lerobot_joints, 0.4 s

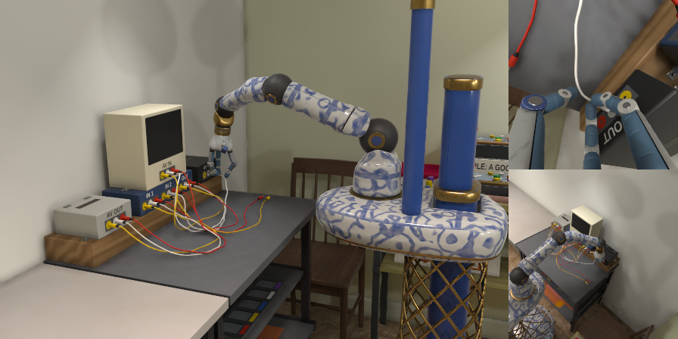R joints -4 62 -44 62 47 63 -43, 677 -165 104, 15 1 -99, 99 7 15, 17, tips 0 -34 147, 8 0 145, -7 0 145. Torso joints 542. Base. Camera -210 1569 608, 38 -89 -25, -92 -39 -2
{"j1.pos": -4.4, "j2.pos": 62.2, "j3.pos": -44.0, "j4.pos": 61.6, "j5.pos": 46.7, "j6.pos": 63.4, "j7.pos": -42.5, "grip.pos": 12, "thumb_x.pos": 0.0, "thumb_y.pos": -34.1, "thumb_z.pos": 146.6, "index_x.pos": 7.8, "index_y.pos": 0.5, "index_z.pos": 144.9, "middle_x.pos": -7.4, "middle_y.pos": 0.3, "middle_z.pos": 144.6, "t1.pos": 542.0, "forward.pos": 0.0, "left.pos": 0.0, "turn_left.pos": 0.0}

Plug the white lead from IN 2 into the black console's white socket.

{"j1.pos": -6.0, "j2.pos": 56.7, "j3.pos": -41.1, "j4.pos": 74.8, "j5.pos": 56.5, "j6.pos": 48.2, "j7.pos": -52.3, "grip.pos": 2, "thumb_x.pos": 0.0, "thumb_y.pos": -34.3, "thumb_z.pos": 146.9, "index_x.pos": -1.4, "index_y.pos": 1.5, "index_z.pos": 141.1, "middle_x.pos": 1.2, "middle_y.pos": 0.9, "middle_z.pos": 141.2, "t1.pos": 541.8, "forward.pos": 0.0, "left.pos": -0.1, "turn_left.pos": 0.0}
